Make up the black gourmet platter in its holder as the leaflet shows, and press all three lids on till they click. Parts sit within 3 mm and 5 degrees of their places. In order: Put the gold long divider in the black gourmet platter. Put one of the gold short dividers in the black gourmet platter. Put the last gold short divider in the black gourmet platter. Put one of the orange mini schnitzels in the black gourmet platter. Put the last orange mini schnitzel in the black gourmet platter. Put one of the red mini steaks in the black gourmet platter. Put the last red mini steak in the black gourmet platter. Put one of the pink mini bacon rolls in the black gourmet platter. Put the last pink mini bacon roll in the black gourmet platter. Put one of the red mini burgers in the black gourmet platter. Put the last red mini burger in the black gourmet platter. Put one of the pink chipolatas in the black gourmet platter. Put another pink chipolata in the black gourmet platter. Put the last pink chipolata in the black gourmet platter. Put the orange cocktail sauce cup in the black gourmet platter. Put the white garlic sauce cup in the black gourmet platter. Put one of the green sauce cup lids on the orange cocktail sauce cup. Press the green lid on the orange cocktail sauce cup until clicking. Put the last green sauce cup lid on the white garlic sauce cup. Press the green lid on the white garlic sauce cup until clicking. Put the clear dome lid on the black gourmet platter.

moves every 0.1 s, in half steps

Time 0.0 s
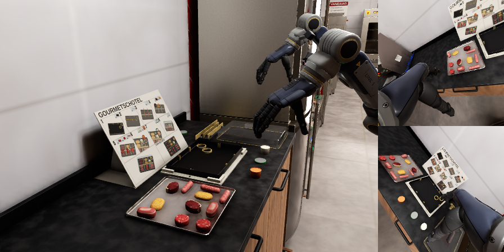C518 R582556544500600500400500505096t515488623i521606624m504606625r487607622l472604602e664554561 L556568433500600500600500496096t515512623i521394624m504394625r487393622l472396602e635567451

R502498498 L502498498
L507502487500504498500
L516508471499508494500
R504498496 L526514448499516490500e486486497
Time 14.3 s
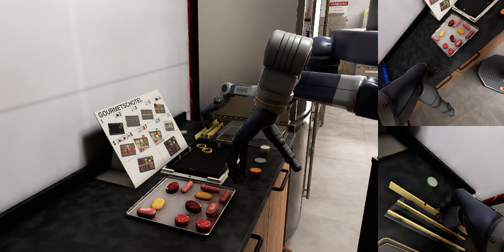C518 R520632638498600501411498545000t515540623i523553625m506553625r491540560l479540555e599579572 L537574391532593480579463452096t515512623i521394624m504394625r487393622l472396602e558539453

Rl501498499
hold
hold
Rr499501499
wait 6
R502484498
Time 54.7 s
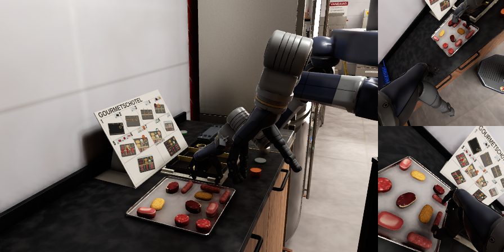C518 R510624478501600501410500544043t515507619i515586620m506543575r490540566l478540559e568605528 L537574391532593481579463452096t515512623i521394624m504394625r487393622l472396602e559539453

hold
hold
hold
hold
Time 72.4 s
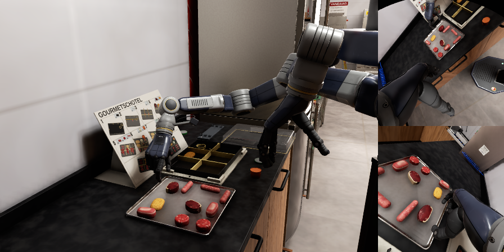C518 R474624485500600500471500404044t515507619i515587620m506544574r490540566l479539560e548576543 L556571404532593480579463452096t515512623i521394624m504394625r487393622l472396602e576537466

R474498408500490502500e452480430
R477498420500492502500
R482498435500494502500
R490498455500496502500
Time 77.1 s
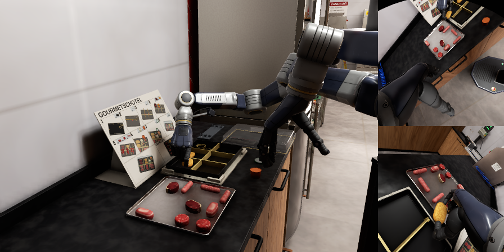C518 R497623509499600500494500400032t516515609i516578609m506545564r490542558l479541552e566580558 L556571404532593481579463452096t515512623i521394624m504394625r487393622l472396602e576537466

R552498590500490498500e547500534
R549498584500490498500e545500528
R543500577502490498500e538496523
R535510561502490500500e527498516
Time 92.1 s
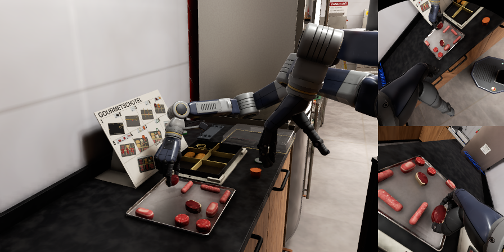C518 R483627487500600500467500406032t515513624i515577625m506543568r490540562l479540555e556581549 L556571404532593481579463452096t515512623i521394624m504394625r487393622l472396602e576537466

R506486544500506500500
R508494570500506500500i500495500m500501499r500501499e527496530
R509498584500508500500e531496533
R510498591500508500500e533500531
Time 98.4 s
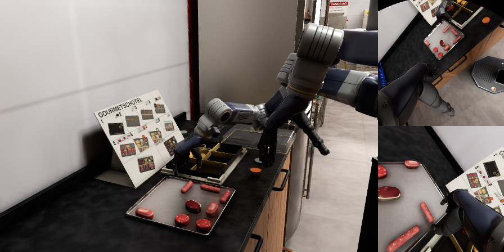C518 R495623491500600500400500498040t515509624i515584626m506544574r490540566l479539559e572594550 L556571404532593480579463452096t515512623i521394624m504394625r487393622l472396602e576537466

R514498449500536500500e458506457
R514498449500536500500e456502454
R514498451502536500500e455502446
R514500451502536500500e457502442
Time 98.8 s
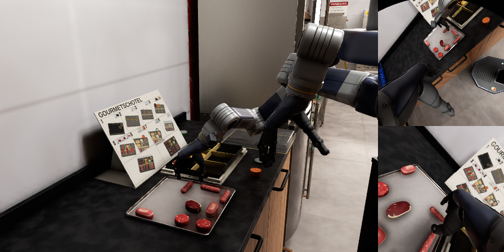C518 R497623481500600500402500522040t515509624i515584626m506544574r490540566l479539559e563596540 L556571404532593480579463452096t515512623i521394624m504394625r487393622l472396602e576537466

R514500449500538500500e458500437
R514498449500538500500e460496435
R514498451500536500500
R514498451500536500500
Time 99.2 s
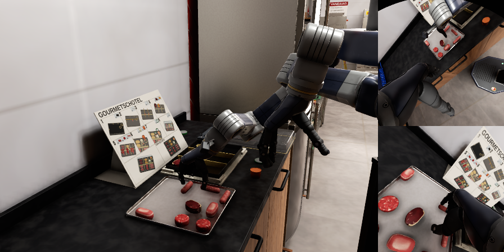C518 R500623469500600500415500552040t515509624i515584626m506544574r490540566l479539559e554595526 L556571404532593480579463452096t515512623i521394624m504394625r487393622l472396602e576537466

R514498453500534500500
R512500457502530500500
R509500465502524500500
R508498475500518500500e481482471
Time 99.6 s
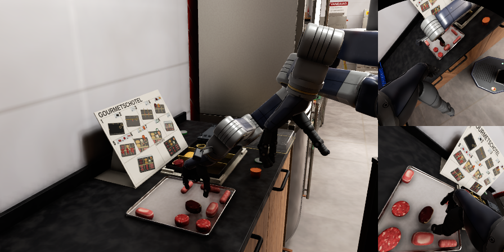C518 R502623460500600500428500569040t515509624i515584626m506544574r490540566l479539559e550594512 L556571403532593481579463452096t515512623i521394624m504394625r487393622l472396602e576537466

R505498486498512500500e479476490
R503498494e486484497
R504498498500500500500
R502498500
hold
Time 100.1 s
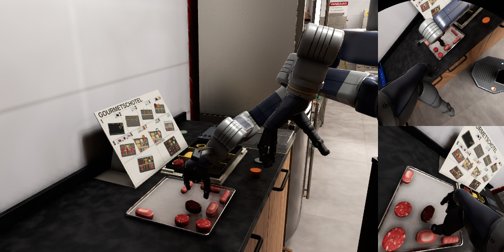C518 R502623459500600500430500572040t515509624i515584626m506544574r490540566l479539559e547591511 L556571404532593481579463452096t515512623i521394624m504394625r487393622l472396602e576537466

hold
hold
R502500500
R502500502
R502500502
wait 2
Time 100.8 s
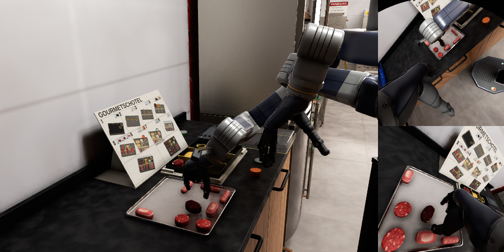C518 R502623459500600500430500572040t515509624i515584626m506544574r490540566l479539559e547591511 L556571404532593481579463452096t515512623i521394624m504394625r487393622l472396602e576537466

R495510492t500498500i500502500
R489520487
R489524487
R489526487
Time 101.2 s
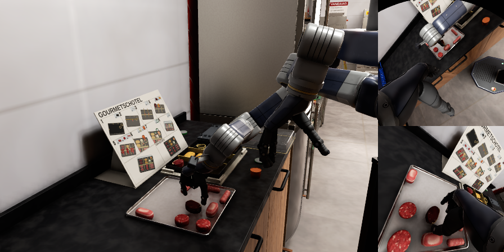C518 R500627457500600500430500571042t515508624i515586626m506544574r490540566l479539559e547591509 L556571404532593481579463452096t515512623i521394624m504394625r487393622l472396602e576537466

R493526493
R500526498
R502522500
R504518500
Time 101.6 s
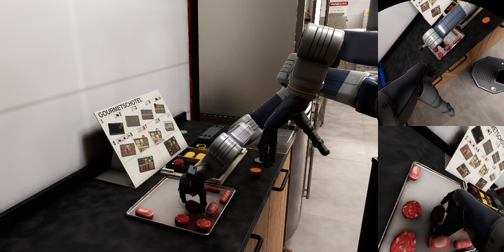C518 R499634456500600500430500572042t515508624i515586626m506544574r490540566l479539559e548593508 L556571404532593481579463452096t515512623i521394624m504394625r487393622l472396602e576537466

hold
R502502500
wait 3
Rt500505500i500496500
hold
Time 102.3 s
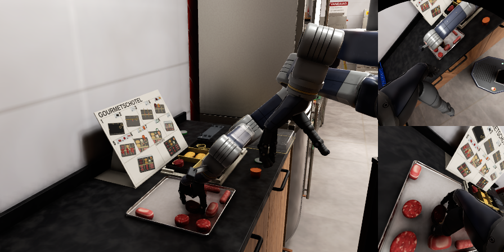C518 R499634456500600500430500572041t515508624i515585626m506544574r490540566l479539559e549593508 L556571404532593481579463452096t515512623i521394624m504394625r487393622l472396602e576537466

Ri500496500
Rt500503500i500496500
Rt500503500i500495500
Rt500503500i500495500
Rt500502500i500498500
Rt501504499i501496499m500500497r500501498l500500498
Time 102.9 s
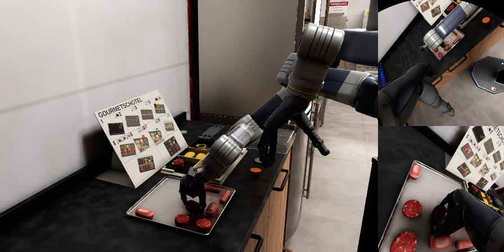C518 R499634456500600500430500572034t515513625i515579626m506544574r490540566l479539559e549593508 L556571404532593481579463452096t515512623i521394624m504394625r487393622l472396602e576537466

R502492500r500500497
R502480500t501506500i501495500m500500497r500500497l500500497
R502466500500496500500t500506500i500495500m500500497r500500497
R502456504500490502500m500500497l500501498e487482513
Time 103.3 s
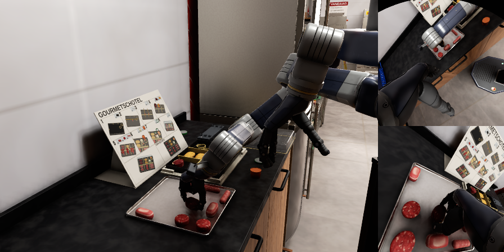C518 R499631456500600500429500571033t515514624i515579626m506544570r490540562l479539556e548592508 L556571403532593481579463452096t515512623i521394624m504394625r487393622l472396602e576537466

R502460518500478500500m500500497r500501498
R499478540500462500500
R497492560500450500500
R498498572500444500500e544510611
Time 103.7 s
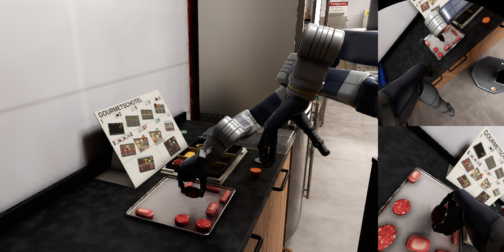C518 R499625462500600500416500554033t515514624i515579626m506544567r490541561l478540555e550592522 L556571403532593481579463452096t515512623i521394624m504394625r487393622l472396602e576537466

R501500578500440500500e556504618
R501498580500440500500e568498613
R501498578500440500500e573490604
R499498578500440500500e575482596
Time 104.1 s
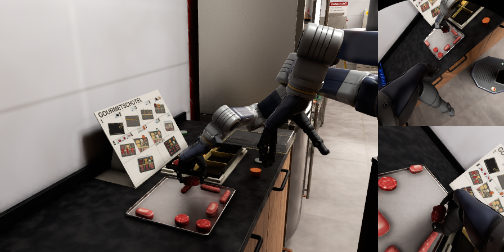C518 R498625482500600500400500505033t515514624i515579626m506544567r490541561l478540555e565591547 L556571404532593481579463452096t515512623i521394624m504394625r487393622l472396602e576537466

R497498581500438500500e572472584
R497500581500438500500e563462575
R497500581500440500500
R499498580500440500500
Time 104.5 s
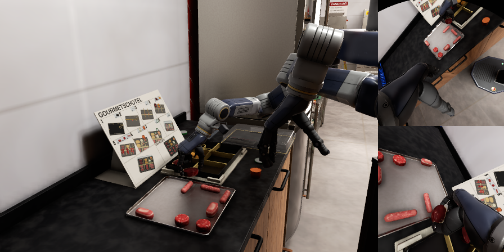C518 R498626500500600500409500459033t515514624i515579626m506544567r490541561l478540555e579584564 L556571404532593481579463452096t515512623i521394624m504394625r487393622l472396602e576537466

R497496581500440500500
R497498579500440500500
R498498570498444500500
R499498558498452500500
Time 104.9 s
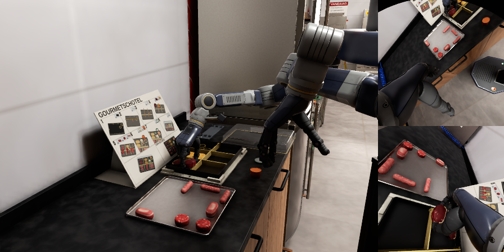C518 R497626518500600500435500424033t515514624i515579626m506544567r490541561l478540555e583578569 L556571404532593481579463452096t515512623i521394624m504394625r487393622l472396602e576537466

R500496542500462500500
R500498528502474500500
R501498514500486500500
R504498504500494500500
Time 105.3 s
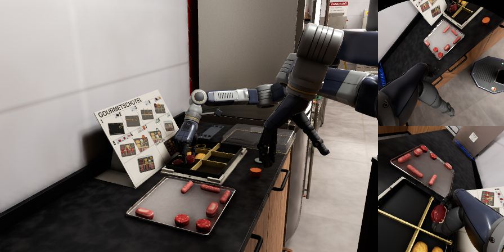C518 R497625525500600499452499412033t515514624i515579626m506544567r490541561l478540555e581577569 L556571404532593480579463452096t515512623i521394624m504394625r487393622l472396602e576537466

hold
hold
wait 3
R502496496
hold
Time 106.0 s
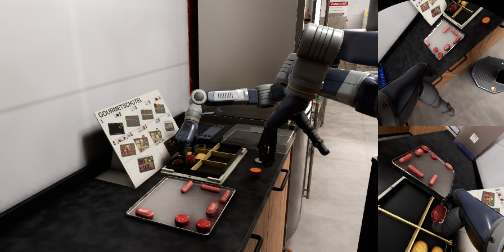C518 R497625525500600499453500412033t515514624i515579626m506544567r490541561l478540555e581577569 L556571404532593480579463452096t515512623i521394624m504394625r487393622l472396602e576537466

R502498498
hold
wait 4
R502506498
R502516498500498500500
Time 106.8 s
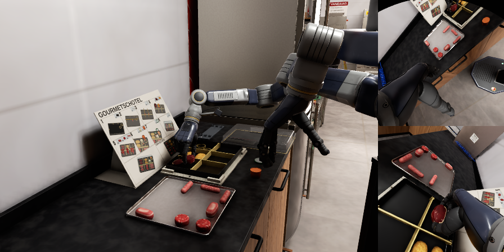C518 R497626525500600499453499412033t515514624i515579626m506544567r490541561l478540555e581577568 L556571404532593480579463452096t515512623i521394624m504394625r487393622l472396602e576537466

R504522498
R504522500500498502500t499505500r500500499l500500499e500506496
R502518500
R502514500500498500500
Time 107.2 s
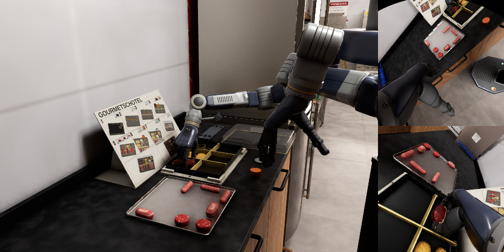C518 R497631525499600499454499411033t514514625i515579626m506544567r490541560l478540554e581579568 L556571404532593481579463452096t515512623i521394624m504394625r487393622l472396602e576537466

R502508498
hold
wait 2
Rt500502500i500497500
Rt501500500i500499500
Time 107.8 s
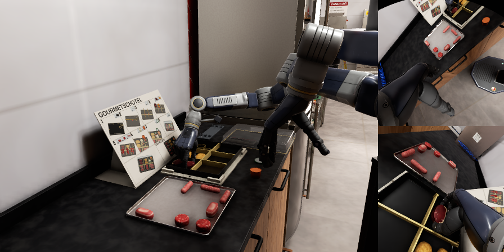C518 R497632525500600499455499411033t514514625i515579626m506544567r490541560l478540554e581579567 L556571404532593480579463452096t515512623i521394624m504394625r487393622l472396602e576537466

Rt500499500i500502500
Rt500497500i500503500
Rt500496500i500504500
Rt500497500
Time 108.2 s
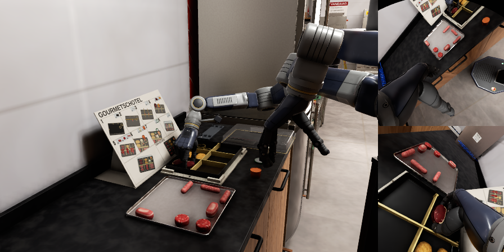C518 R497632525500600499455499411037t514511625i515582626m506544567r490541560l478540554e581579567 L556571404532593480579463452096t515512623i521394624m504394625r487393622l472396602e576537466

Rt500499500m500500503r500500502l500500502
hold
R504492500t500499500
R504480498m500500501r500500502
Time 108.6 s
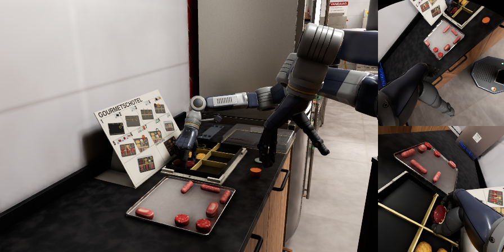C518 R497632525500600499455499411039t514510625i515584626m506544570r490541562l478540556e581579567 L556571404532593480579463452096t515512623i521394624m504394625r487393622l472396602e576537466

R504468496
R503462494m500500502l500500501
R504466482m500500503r500500502l501499502
R509480459l501499503e490488503
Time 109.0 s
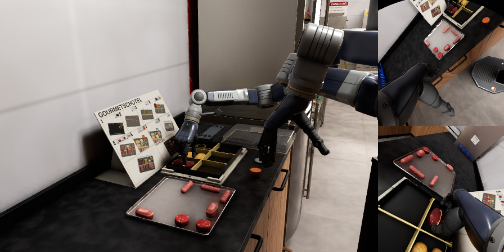C518 R497625523500600499455499411040t514509625i515584626m506543572r490541564l478540557e580577568 L556571404532593480579463452096t515512623i521394624m504394625r487393622l472396602e576537466

R512492435502498500500m500500502r500500502l500500502
R517496414502496500500r500499501l500500501
R519498400r500499501
R521498398500498500500e470504482
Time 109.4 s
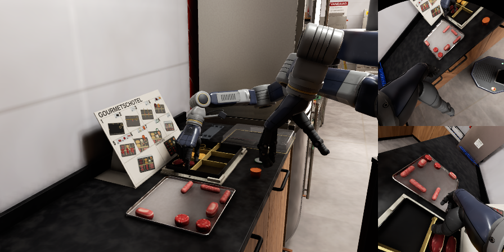C518 R500624509500600500457500410040t514509625i515584626m506543574r490540565l478539559e576577567 L556571404532593480579463452096t515512623i521394624m504394625r487393622l472396602e576537466

R521498398e464498481
R519498398498498502500e460498477
R521498396498496502500
R521498398
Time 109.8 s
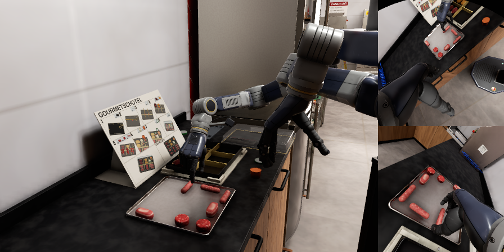C518 R504624483500600500459500409040t514509625i515584626m506543574r490540566l479539559e568577562 L556571404532593480579463452096t515512623i521394624m504394625r487393622l472396602e576537466

R521498398500498500500
R519498400500498500500e446498455
R518498408500498500500e450496454
R516498424e460498457
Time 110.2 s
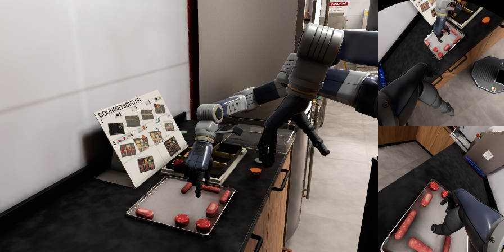C518 R508624462500600500460500408040t514509625i515584626m506543574r490540566l479539559e556576552 L556571404532593480579463452096t515512623i521394624m504394625r487393622l472396602e576537466

R513498443
R509498461500498502500
R506498477
hold
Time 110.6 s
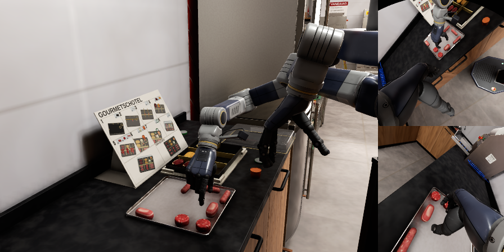C518 R509623452500600501461500408040t514509625i515584626m506543574r490540566l479539559e552576546 L556571404532593480579463452096t515512623i521394624m504394625r487393622l472396602e576537466

hold
hold
hold
hold
R514512495500502500500t500497500i500504500
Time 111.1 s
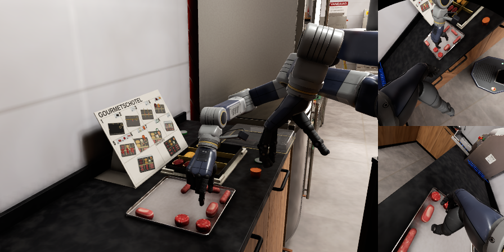C518 R509623452500600500461500408040t514509625i515584626m506543574r490540566l479539559e552577546 L556571404532593481579463452096t515512623i521394624m504394625r487393622l472396602e576537466

R525526490500504500500
R525532490498504498500t501497500
R517534492
R508530497500502500500
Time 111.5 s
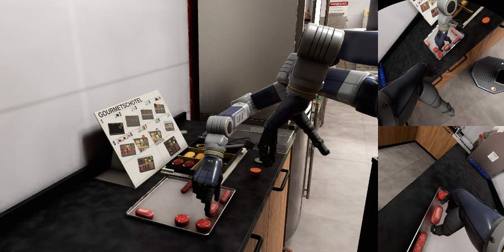C518 R514630450501600499459499409045t515506625i515587626m506543574r490540566l479539559e554581546 L556571404532593481579463452096t515512623i521394624m504394625r487393622l472396602e576537466

R504526500e502506498
R502514500
hold
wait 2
Rt500504500i501496500
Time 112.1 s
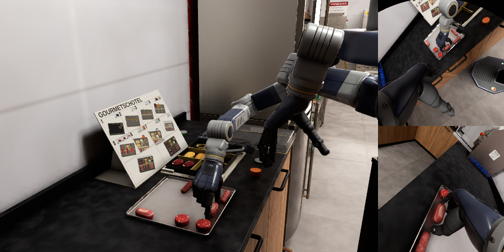C518 R514634451500600500458500409045t515506625i515587626m506543574r490540566l479539559e555582546 L556571404532593480579463452096t515512623i521394624m504394625r487393622l472396602e576537466

hold
Ri500496500
Rt500503500i500496500
Ri500496500
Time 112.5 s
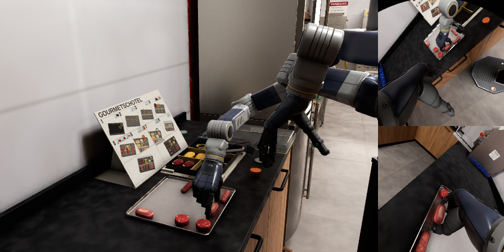C518 R514634451500600500458500409038t515510625i515583626m506543574r490540566l479539559e555582546 L556571404532593481579463452096t515512623i521394624m504394625r487393622l472396602e576537466

Rt500503500i500495500
Rt500503500i500495500
Rt500500499i500499500
Rt500501500i500498500m500500499r500501499l500500499
Rt500503500i500497500m500500497r500501498l500500498
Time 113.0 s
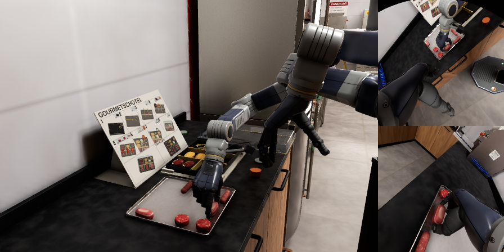C518 R514634451500600500458500409036t515511624i515580626m506544574r490540566l479539559e555582546 L556571404532593481579463452096t515512623i521394624m504394625r487393622l472396602e576537466

R502492498r500500498
R502482498t500504500m500500498r500500498
R502470498i500497500m500500499l501500499
R502462500
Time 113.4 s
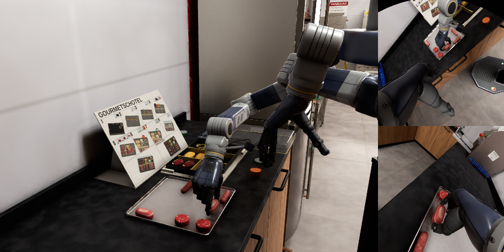C518 R514631450500600500458500409035t515512625i515579626m506544571r491540563l478539557e554581546 L556571404532593481579463452096t515512623i521394624m504394625r487393622l472396602e576537466

R503464510
R502474526
R498486548
R498494572500502500500e540492549
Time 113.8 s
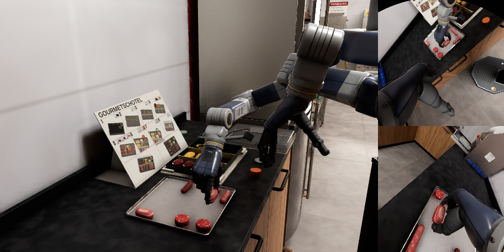C518 R514625455500600499458500409034t515512625i515579626m506544571r491541563l479539557e557579551 L556571404532593481579463452096t515512623i521394624m504394625r487393622l472396602e576537466

R498498589e553492556
R496500597t500503500i501496499e559494553
R496500597e560494547
R496500597502502500500e560494541
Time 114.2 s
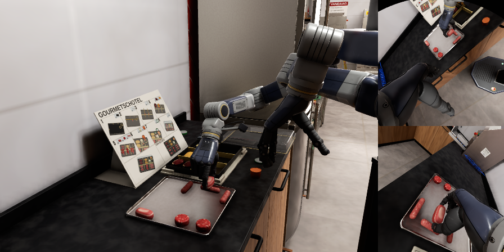C518 R513625478500600499457499410034t515512625i515578625m506544571r491541563l479539557e570577563 L556571404532593481579463452096t515512623i521394624m504394625r487393622l472396602e576537466

R496500597e557494535
R496500597e555496529
R496498595e550496524
R496498593500502500500e544494518
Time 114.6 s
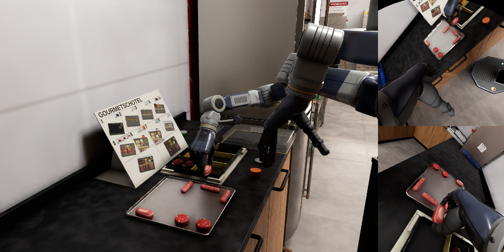C518 R512625500500600500456500410034t515512625i516578625m506544571r491541563l479539557e583577569 L556571404532593481579463452096t515512623i521394624m504394625r487393622l472396602e576537466

R497498583
R498500570
R499500552
R499498532
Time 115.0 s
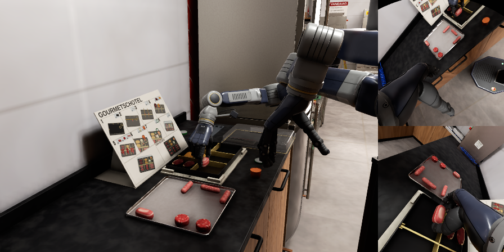C518 R511625515500600499456499410033t515513625i516578625m506544571r491541563l479539557e590576572 L556571404532593480579463452096t515512623i521394624m504394625r487393622l472396602e576537466

R501498516
R503498506
R502498500
hold
hold
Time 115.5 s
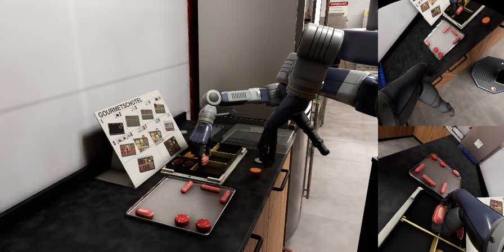C518 R511625518500600499456500410033t515513625i516578625m506544571r491541563l479539557e591576572 L556571404532593480579463452096t515512623i521394624m504394625r487393622l472396602e576537466

hold
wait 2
R502506498
R502516498500502500500
R502520496e498504498
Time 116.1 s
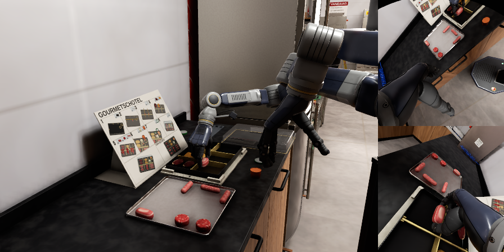C518 R511627518500600499455499411033t515513625i516578625m506544571r491541563l479539557e591577571 L556571404532593480579463452096t515512623i521394624m504394625r487393622l472396602e576537466

R502520498
R502518498
R502514498
R502508498
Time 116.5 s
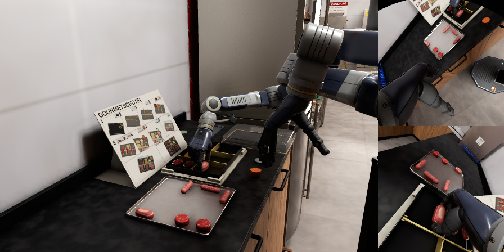C518 R510631518500600499455500411033t515513625i516578625m506544571r491541563l479539557e591578571 L556571404532593480579463452096t515512623i521394624m504394625r487393622l472396602e576537466

hold
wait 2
Rt501502500i500499500
Rt500499500i500501500
Rt500498500i500502500
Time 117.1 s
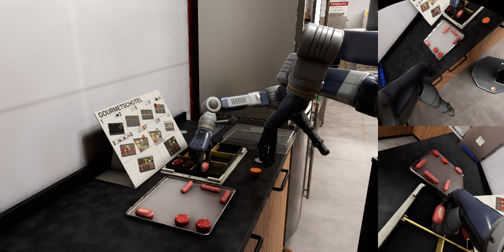C518 R510632518500600499455499411033t515513625i516578625m506544571r491541563l479539557e591579571 L556571404532593480579463452096t515512623i521394624m504394625r487393622l472396602e576537466

Rt500497500i500503500
Rt500496500i500504500
Rt500496500
Rt500498500i500504500m500500502r500500501l500500501
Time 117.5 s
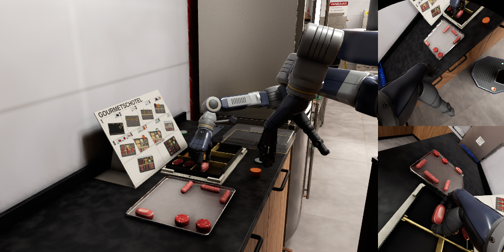C518 R510632518500600499455499411040t515509625i516582625m506544571r491541563l479539557e591579571 L556571404532593480579463452096t515512623i521394624m504394625r487393622l472396602e576537466

Rr500500502l500500502
R502492498m500500502
R502480498
R502468496500504500500m500500501
